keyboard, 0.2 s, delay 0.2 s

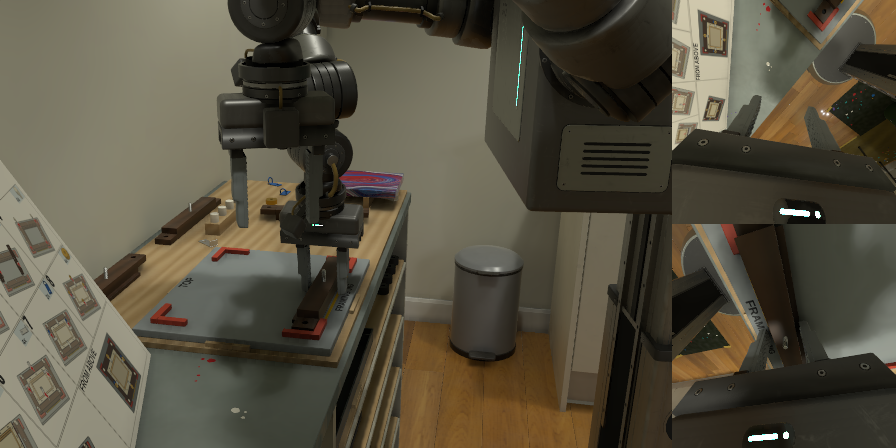R -14 431 1009, 3 99 14, -98 1 20, 42. L -58 236 737, 0 100 0, 97 0 22, 62. Base. Camera 472, 0 32 95, 100 -1 0

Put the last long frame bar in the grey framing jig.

R> a8 r23 w11 e8 j1 x16
